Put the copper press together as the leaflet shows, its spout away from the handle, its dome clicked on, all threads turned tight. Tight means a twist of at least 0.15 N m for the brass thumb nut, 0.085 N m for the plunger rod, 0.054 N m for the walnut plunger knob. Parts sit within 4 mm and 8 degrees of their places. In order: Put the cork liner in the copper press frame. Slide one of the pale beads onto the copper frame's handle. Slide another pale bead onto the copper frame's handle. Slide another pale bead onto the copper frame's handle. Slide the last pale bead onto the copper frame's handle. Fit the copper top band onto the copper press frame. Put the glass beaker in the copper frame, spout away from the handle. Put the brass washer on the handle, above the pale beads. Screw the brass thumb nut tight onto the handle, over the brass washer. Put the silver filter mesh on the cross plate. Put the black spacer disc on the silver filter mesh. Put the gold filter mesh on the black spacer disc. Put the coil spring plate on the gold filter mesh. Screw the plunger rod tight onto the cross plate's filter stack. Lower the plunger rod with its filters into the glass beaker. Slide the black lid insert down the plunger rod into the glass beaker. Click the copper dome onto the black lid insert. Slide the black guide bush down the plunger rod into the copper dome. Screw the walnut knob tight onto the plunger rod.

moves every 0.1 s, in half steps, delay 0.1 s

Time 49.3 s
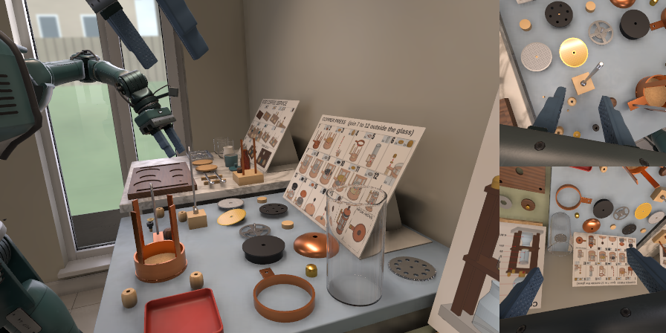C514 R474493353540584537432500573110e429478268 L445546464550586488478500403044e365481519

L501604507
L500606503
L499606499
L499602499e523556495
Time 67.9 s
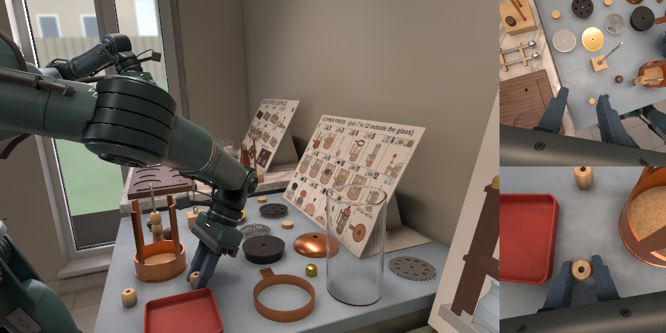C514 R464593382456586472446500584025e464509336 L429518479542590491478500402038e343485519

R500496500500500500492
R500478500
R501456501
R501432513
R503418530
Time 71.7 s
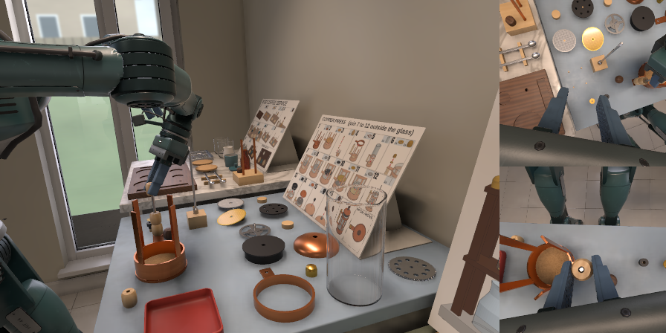C514 R435563422456586472446500584025e460496364 L429518479541590491478500402038e343485519

R500548500
R501532501501500499513e497510506
R500516500
hold
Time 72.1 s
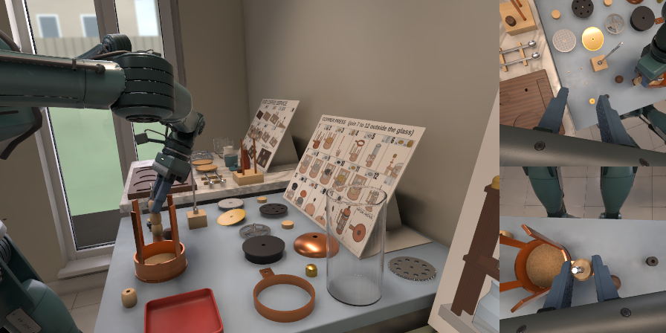C514 R435569422457586473446500584035e459500365 L429518479542590491478500402038e343485519

hold
R501496501
R506480503
R508458506500502500507
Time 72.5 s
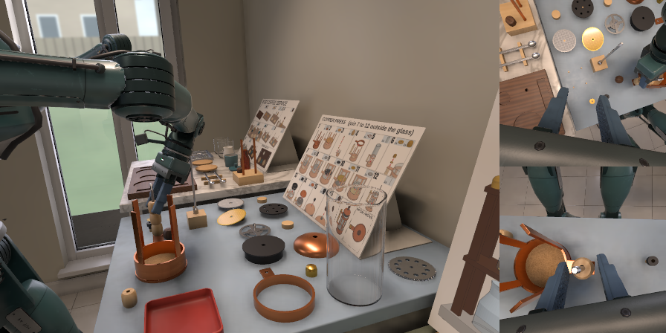C514 R436567422457586473446500584038e459499365 L429518479542590491478500402038e343485519

R508434506500508500500
R504416502501514499500
R499410484500518497500
R499416463500522497500
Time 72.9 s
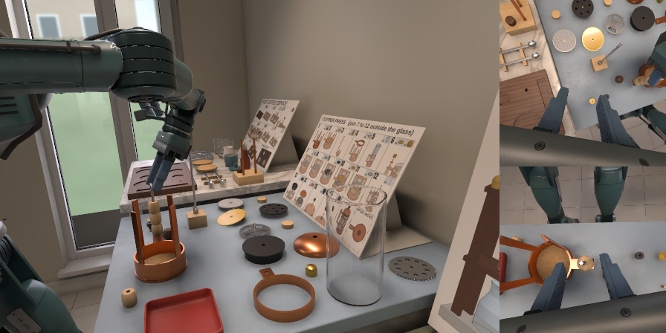C514 R437548421456587478456501590045e462490360 L429518479542590491478500402038e343485519

R498440436501522499500e523458413
R499464414501522499500e522468391
R500482402501522499500e513478384
R497494399500524500500
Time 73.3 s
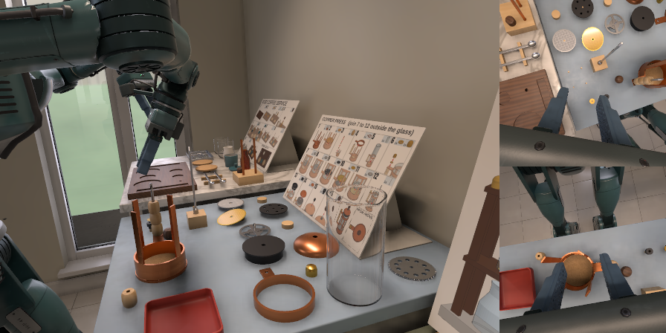C514 R437541402454588487473500596045e466482338 L429518479542590490478500402038e343486519

R497504399500524500500
R499512401500522500500
R498530407499522501500
R499550416500522503500e474522404
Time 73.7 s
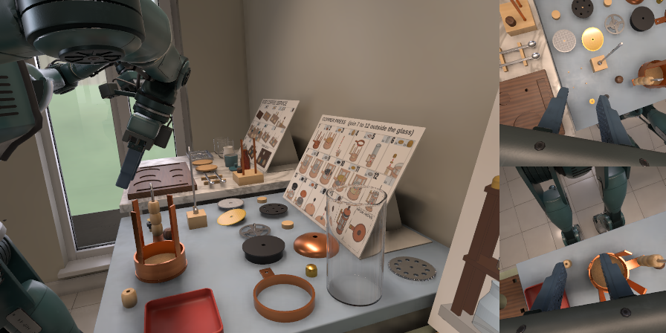C514 R436545382452588496490500599045e463484312 L429518479542590490478500402038e343486519

R500570435500522503500e475528423
R501586453500522503500
R500596473500522503500
R500600489500522503500
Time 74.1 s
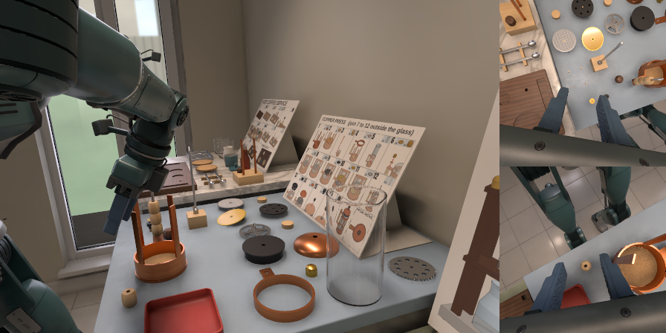C514 R436561373451587503505499600045e459492299 L429518479541591491478500402038e343485519

R501600499500522503500
R501594501500522503500e497540503
R501574501499516501500
R501550501500512500500
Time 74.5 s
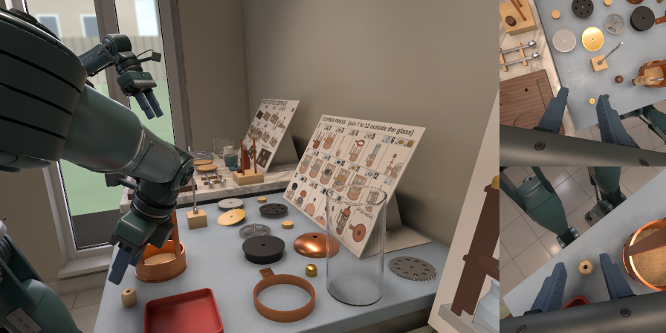C514 R436581373450586510519500598045e458501299 L429518479541590491478500402038e343485519

R501526501
hold
hold
hold
hold
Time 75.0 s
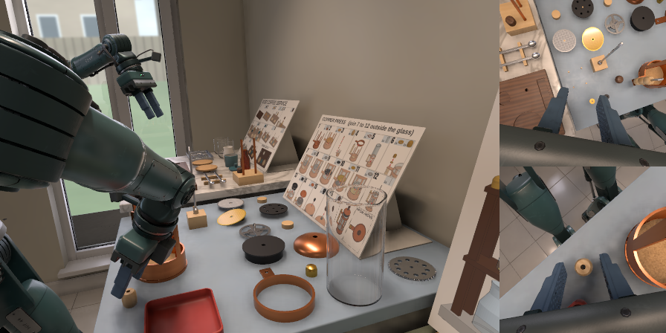C514 R436584373450586512522500597045e458503299 L429518479542590491478500402038e343485519

R496518498
R493536498
R496540498
R500534500
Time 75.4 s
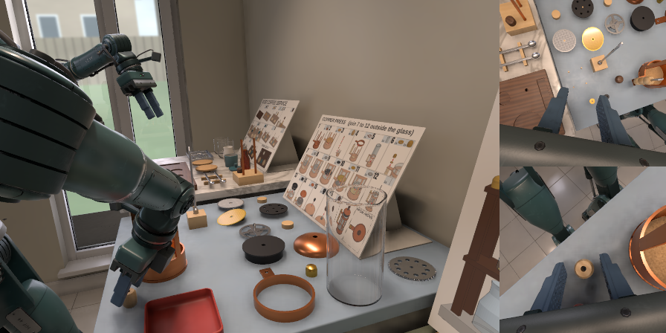C514 R435590373450586512522500598045e457506300 L429518479541590491478500402038e343485519

R500520500
hold
R500500500500500500500
R500500500500500500475
hold
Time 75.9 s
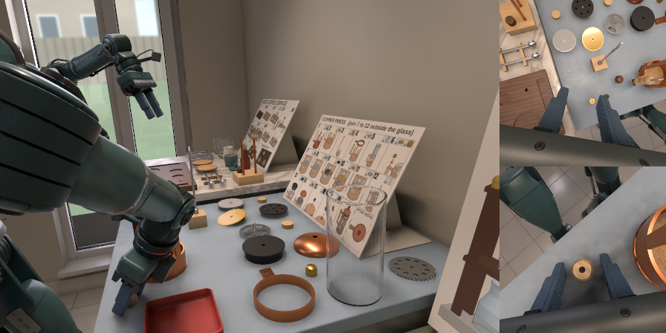C514 R435592373450586511522500598039e457508301 L429518479542590491478500402038e343485519

hold
hold
hold
hold
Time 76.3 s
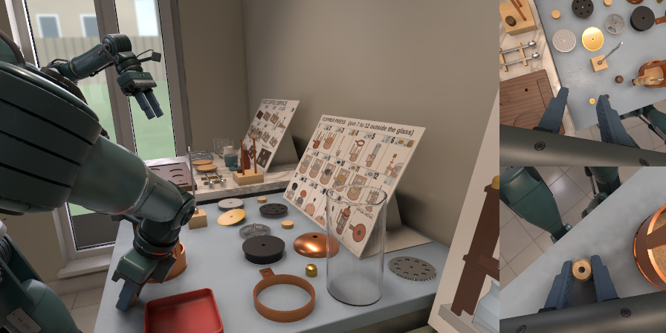C514 R435592373450586512522500598024e457508301 L429518479541590491478500402038e343485519

R500490500
R500468500500500500494
R500440500
R500416500
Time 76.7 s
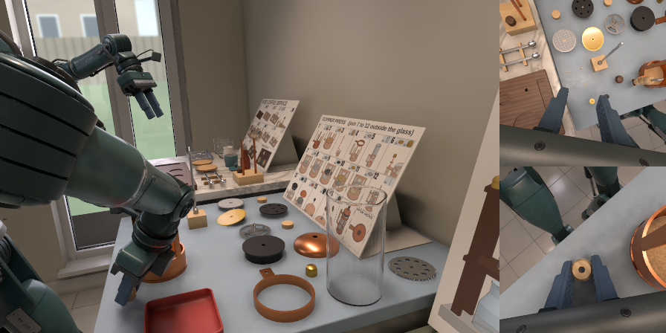C514 R435586373450586512522500598024e457504299 L429518479541590491478500402038e343485519

R500402500e498450480
R500398500e497450481
R498400507e499452490
R499402520
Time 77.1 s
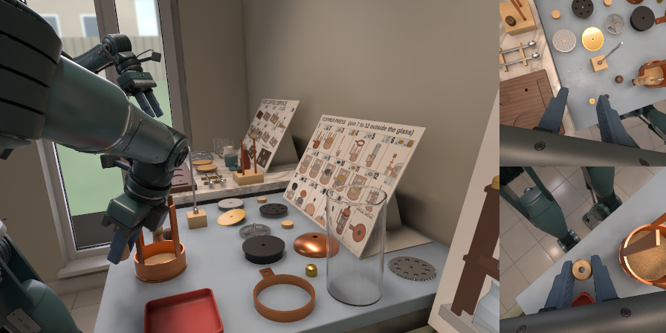C514 R435564373450586512522499597024e456494295 L429518479542590491478500402038e343486519

R503412541
R507428564
R509448584500500503500
R512468595
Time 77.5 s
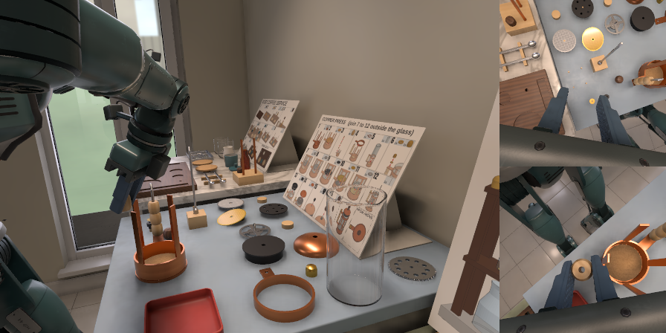C514 R437548386450586511522500598024e461488306 L429518479542590491478500402038e343486519

R511484601e527490595
R511496601e520494596
R511502601
R513506600
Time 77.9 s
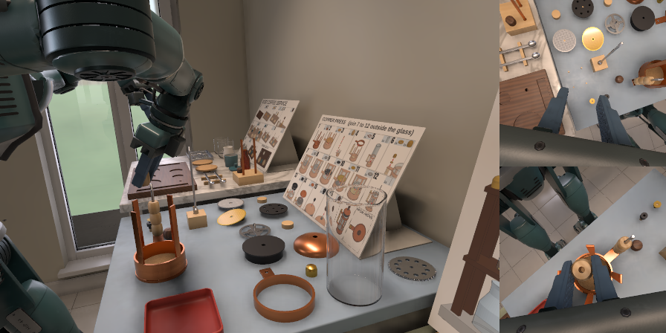C514 R440546411449585511522501598024e466487327 L429518479541591491478500402038e343486519

R512510584
R507516558
R504514531
R502508511
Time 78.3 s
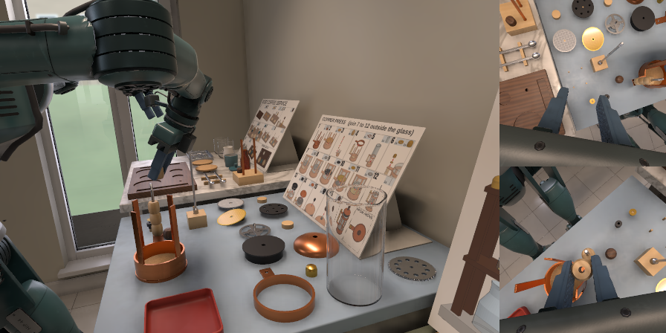C514 R441548422449586511522500598024e466489341 L429518479542590491478500402038e343486519

hold
hold
R484504504
R471506507
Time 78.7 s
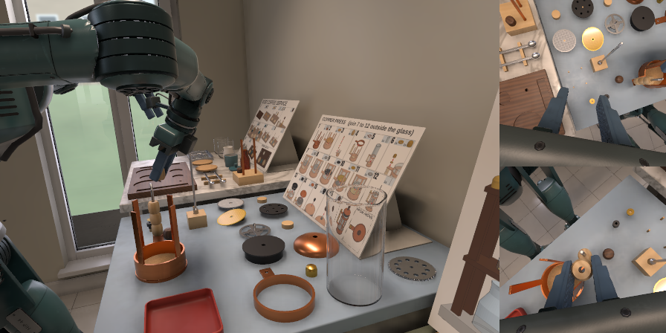C514 R439549422450586511522500597024e466490341 L429518479541590491478500402038e343486519

R470506509
R479504506
R489506502
R497510500
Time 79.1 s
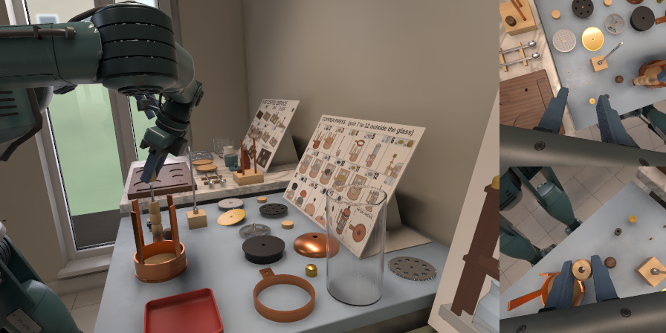C514 R435551423450586511522500597024e466490343 L429518479542590491478500402038e343486519

R500516500
R500518500
R500512500
hold
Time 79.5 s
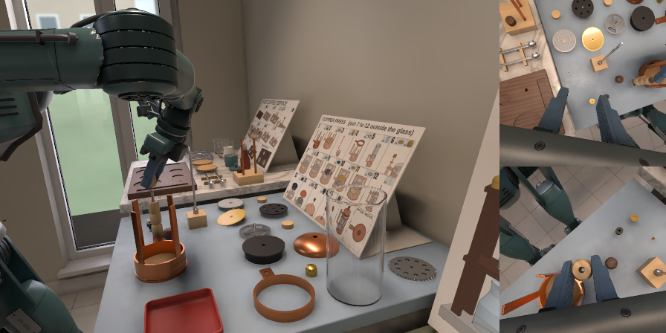C514 R435553423450586511522500597024e466492343 L429518479542590491478500402038e343486519

hold
R500520500
R500538500e498516507
R500540500e498516507
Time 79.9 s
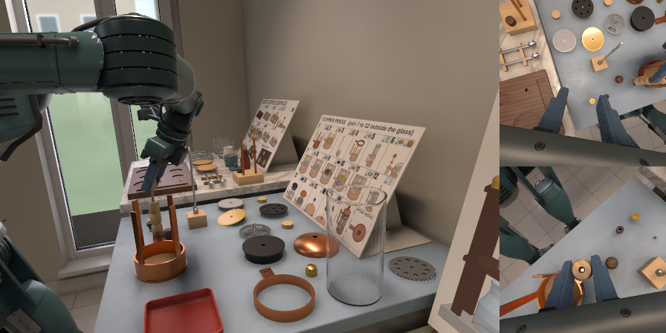C514 R435558423449585511522500598024e466494343 L429518479541591491478500402038e343485519

R500530500500500500515e498512504
R500518500
hold
hold
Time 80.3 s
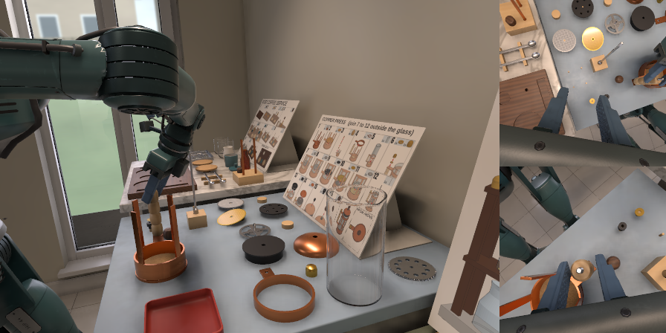C514 R435562423449585511522500598039e465496344 L429518479541591491478500402038e343485519

R500496500
R507480499
R513460496499504499492
R523440490492522494500
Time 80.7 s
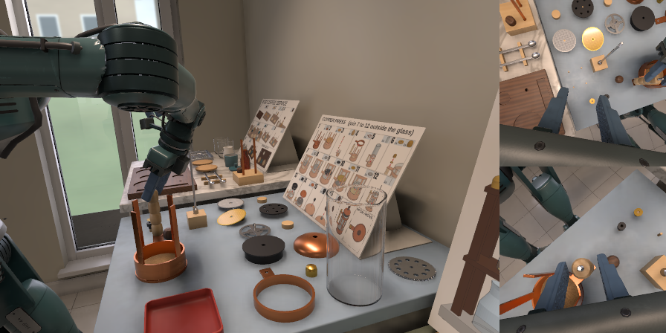C514 R436558423450586512523500597034e466493343 L429518479541590491478500402038e343485519

R533432480486542488500
R555452463484554485500
R575478445482562484500e496442433
R585494438486566485500e492452426
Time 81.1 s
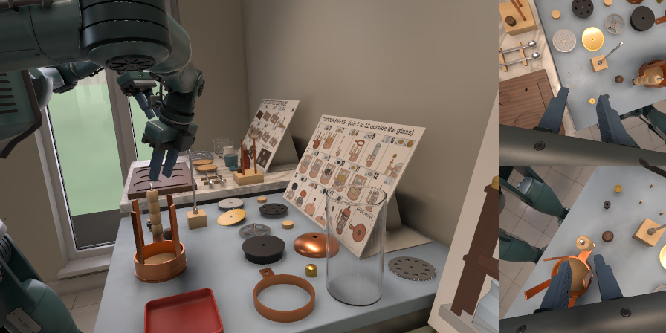C514 R448547415465592517558507581031e466480332 L429518479542590491478500402038e343485519

R585502438491566484500
R585510438493566487500
R585520438498568489500
R582534441500568489500
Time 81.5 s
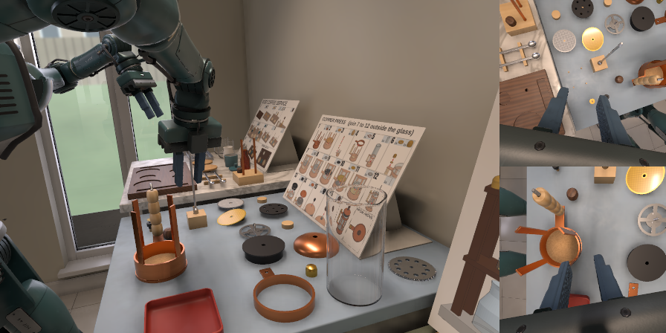C514 R469551400489596526593501536031e463475316 L429518479542590491478500402038e343485519

R577546445503568489500
R569560451507568490500
R564568455512568492500e493520469
R560574459516566494500e494524473
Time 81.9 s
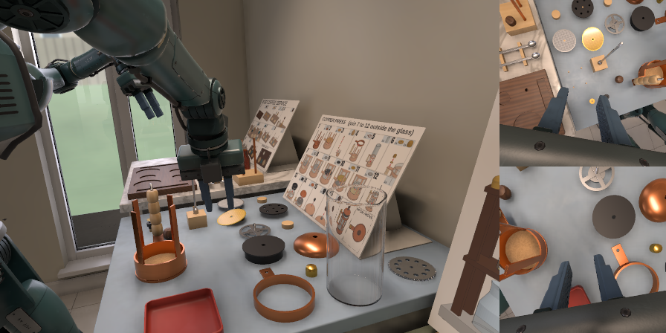C514 R482562391508595532600495492031e461478307 L429518479542590491478500402038e343485519

R557578461519566494500e495542474
R554578464521564497500e493572469
R552574465523560495500e487580465 Le500500500
R542558469520548495500e488560475
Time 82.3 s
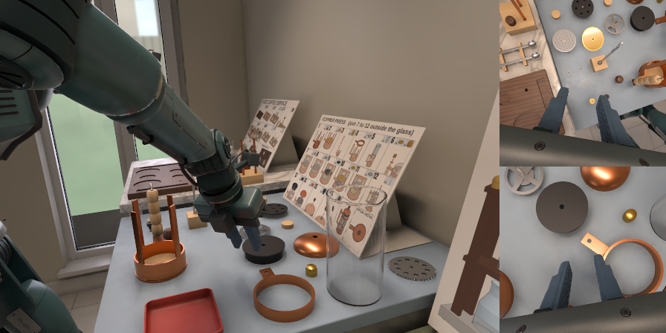C514 R495581382529588538582497443031e459491300 L429518479541590491478500402038e343486519

R529538479516534496500e489540483
R513518491e492526488
R506506497503506500500e497512497
hold
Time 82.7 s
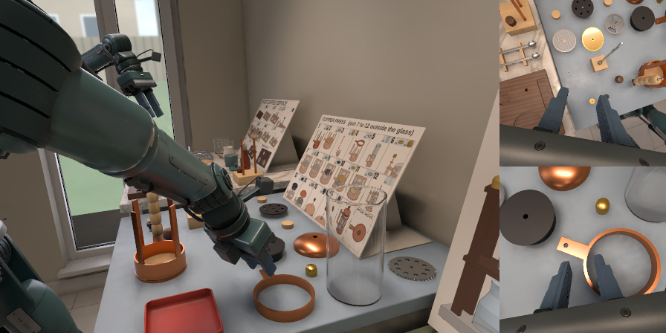C514 R498584380534586539575500434031e458497298 L429518479542590491478500402038e343485519

hold
hold
hold
R497512500500502500500
R496524498500506500500
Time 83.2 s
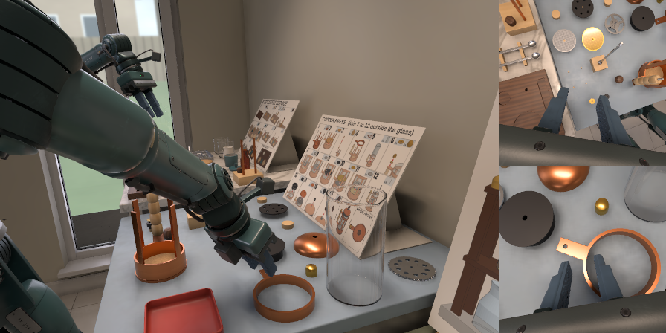C514 R497585380534586539574500433031e458498298 L429518479542590491478500402038e343485519

R497530500
R500530500
R500528500
R499522499
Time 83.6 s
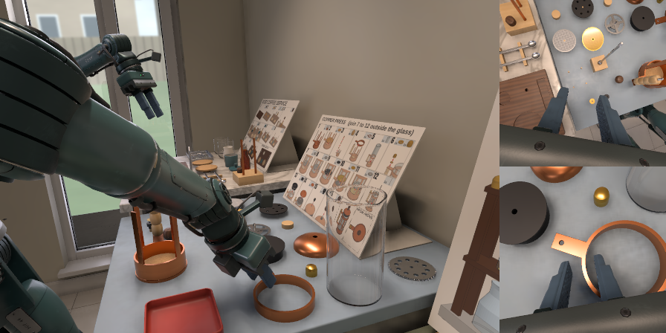C514 R497591380535586538573500432031e458503299 L429518479542590491478500402038e343485519

R500512500
hold
R500500500
R500500500500500500470
hold
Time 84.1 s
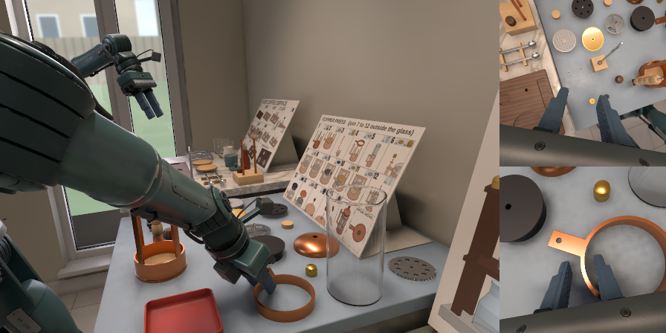C514 R497593380535585538573500432025e458504300 L429518479542590491478500402038e343485519

hold
hold
hold
hold
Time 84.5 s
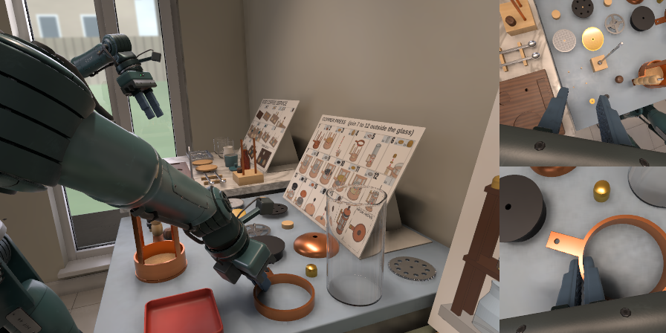C514 R497593380535586538573500432005e458504300 L429518479542590491478500402038e343485519

R500496500
R499480501
R494458503e500472492
R477438513e499464487
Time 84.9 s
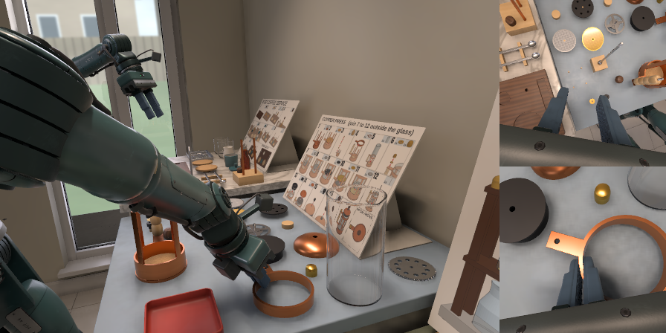C514 R496589380535585538573500432005e458501299 L429518479541590491478500402038e343485519

R459424524e499466490
R446416530e500464494
R443414533500498500500
R445414532
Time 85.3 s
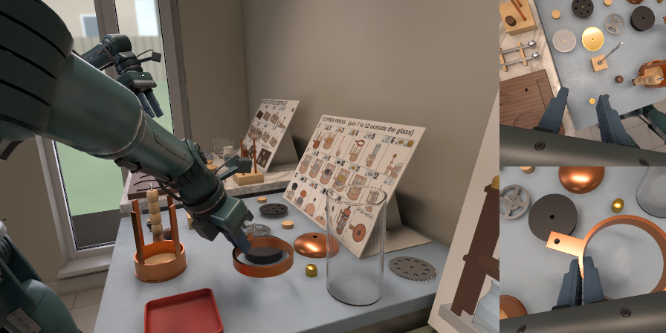C514 R484569387535585538573500432005e457493297 L429518479541590491478500402038e343486519

R445414532
R440418536
R436424540500498500500e512462527
R429434544e517462542
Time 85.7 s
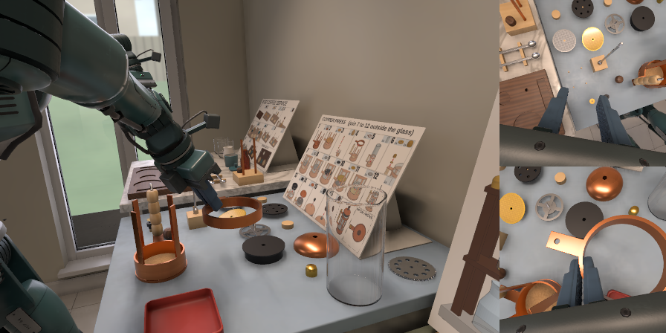C514 R473553394535585538574500432005e459486300 L429518479541590491478500402038e343486519

R422444548e520468557
R416464550e524478570
R410482553e525490586
R409498554500498500500e523500599
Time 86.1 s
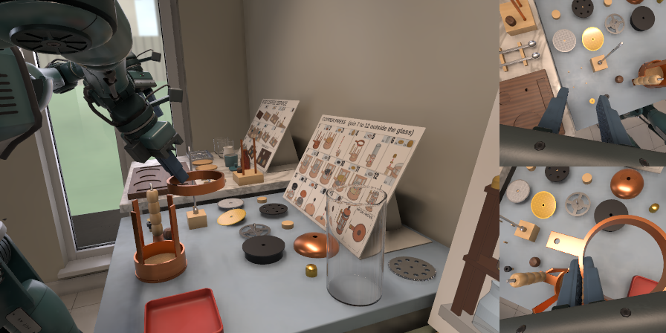C514 R453544406535585538574500433005e464481315 L429518479541591491478500402038e343485519

R416510550e515508603
R439520537501498501500e508516577
R465526521
R484520509
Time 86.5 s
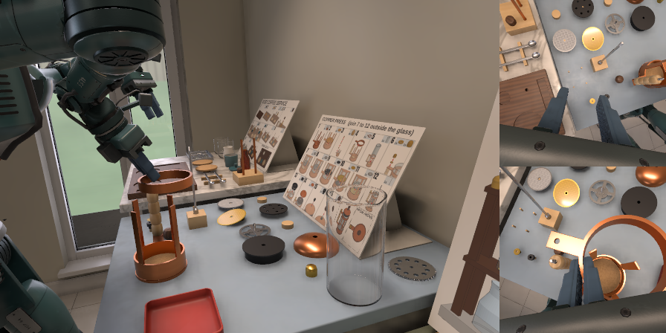C514 R441548412534586539575500433005e466484332 L429518479542590491478500402038e343485519

hold
hold
hold
R486502494500502500500
R474504489501504499500
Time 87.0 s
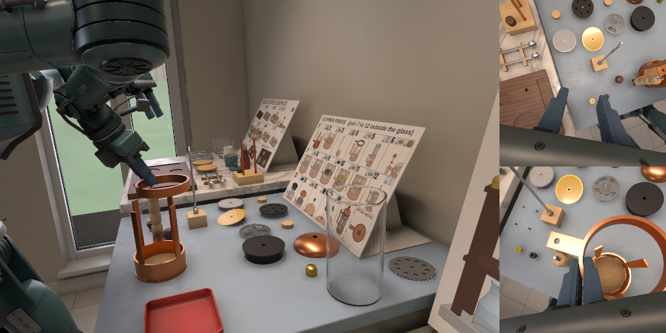C514 R440549412534586539574501433005e466485333 L429518479541591491478500402038e343485519

R472502490
R480502494500502500500
R489506497
R497510500
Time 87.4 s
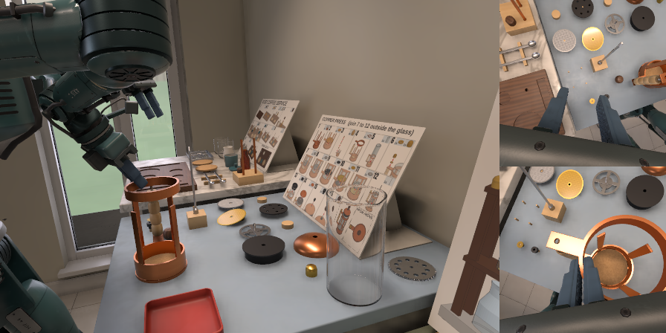C514 R435550411535585539573501432005e466487336 L429518479541590491478500402038e343485519

R499514501
R500516500
R500510500
hold
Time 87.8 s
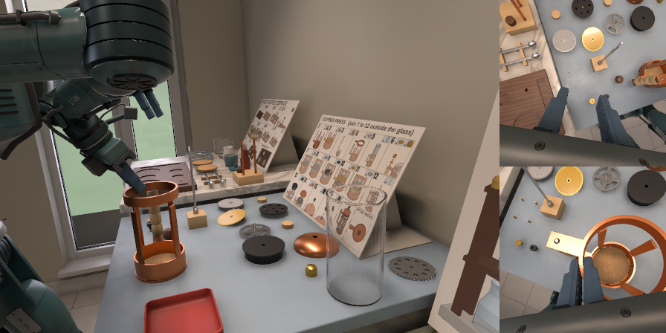C514 R435553411535585539573501432005e466489336 L429518479541590491478500402038e343485519

hold
R500508500
R500516500499500499511e500504508
R500512500
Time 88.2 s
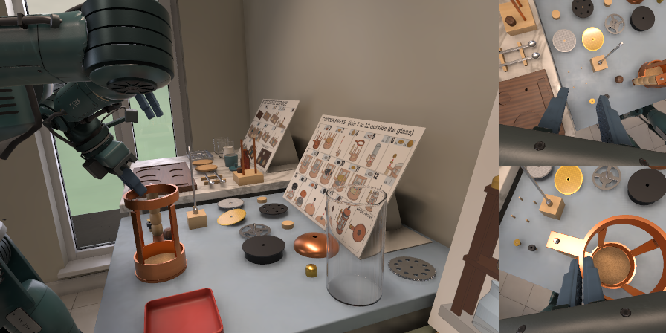C514 R435555411535585538573500432008e466490337 L429518479541590491478500402038e343485519

hold
hold
R500496500
R500476500
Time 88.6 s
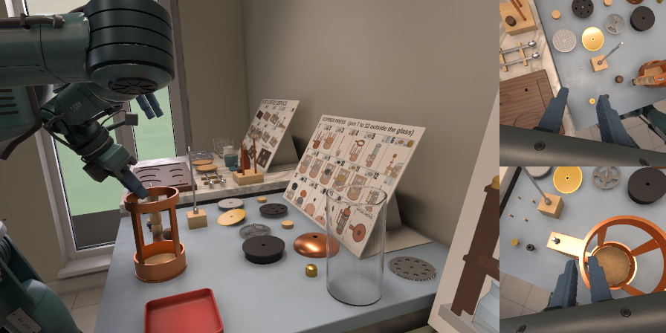C514 R435555411536585538573500432016e466489337 L429518479542590491478500402038e343485519

R504456496500498500540
R529448487500492500540
R559452478499486501540
R583470470499484501540e485466386
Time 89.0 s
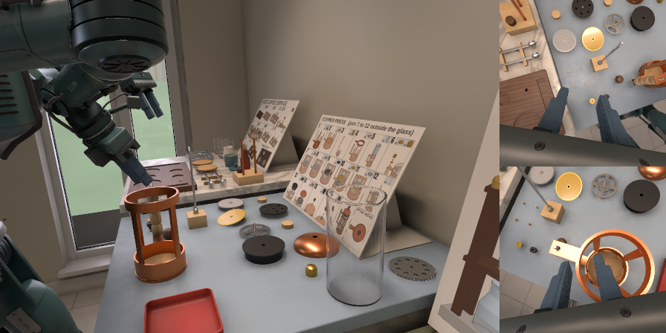C514 R444544408532586540578500437044e466482326 L429518479542590491478500402038e343485519

R596486463499484501540
R601494462497484500540
R602496460497482500540
R602498460499482501540
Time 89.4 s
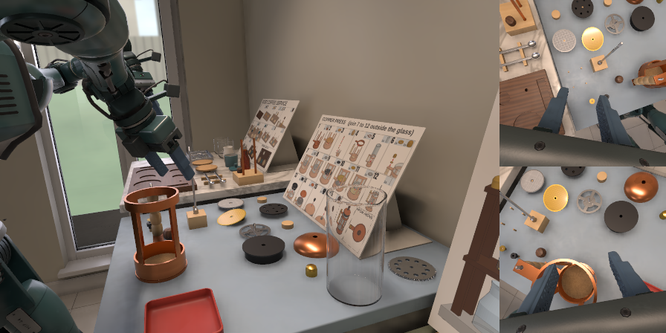C514 R463543400527586542584500446075e460480304 L429518479542590490478500402038e343486519

R602498460500482500535e475498449
R602498460499482499500
R602496460499482499500
R599498460500482500500
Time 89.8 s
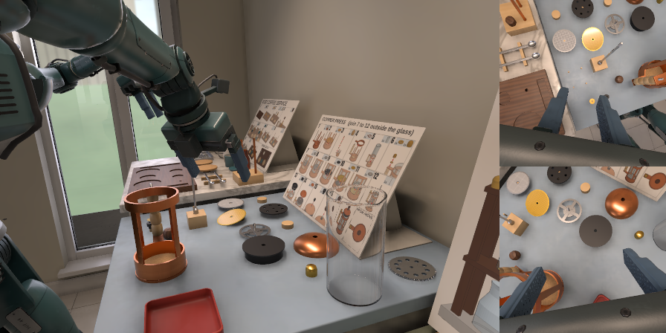C514 R485543392521587545591500458110e456481295 L429518479542590491478500402038e343485519

R599498460499482499500
R601498462499482499500
R601498462500482500500
R601498462501482499500
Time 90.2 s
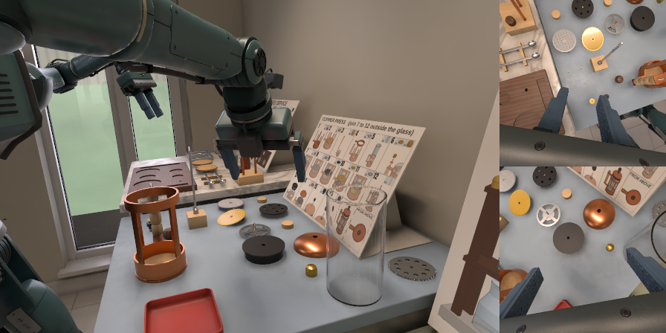C514 R510542382514587548596501471110e457485296 L429518479542590491478500402038e343485519

R602498460500482497500
R601498462500482497500
R596498463501484499500
R578498469501488499500
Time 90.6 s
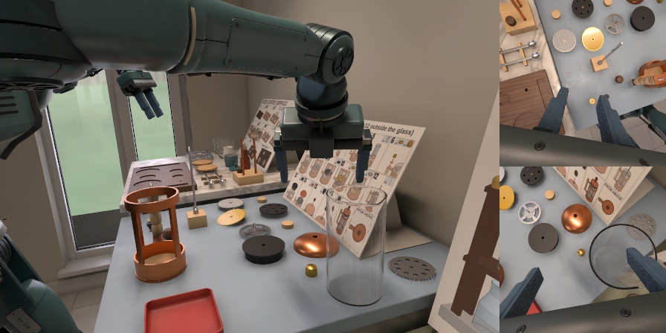C514 R531542374508586551599501484110e462489306 L429518479542590491478500402038e343485519

R553500478500492497500
R527500488
hold
R500500500500500500500
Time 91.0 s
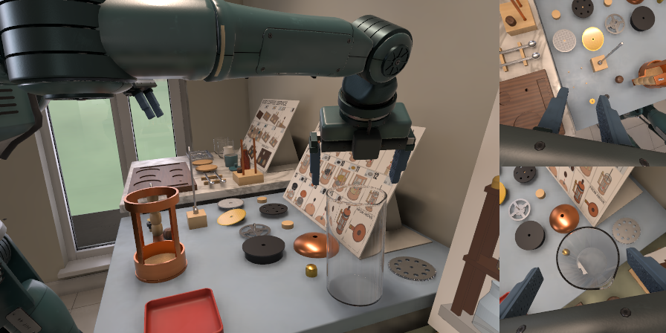C514 R536542372507586551599500487110e464491313 L429518479542590491478500402038e343485519

hold
hold
R507502513
R513506523
R512518522
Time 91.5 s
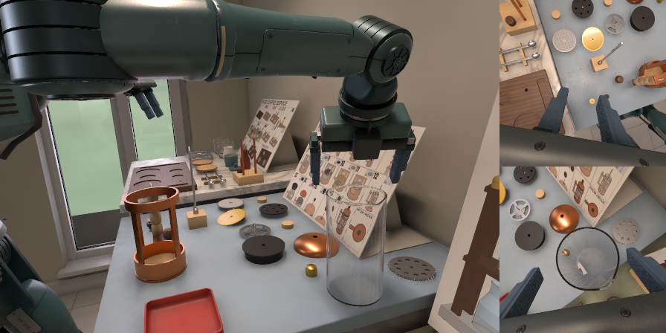C514 R537542374507585551599500487110e465491317 L429518479542590491478500402038e343485519

R507528510
R501534501
R500534500
R501530501
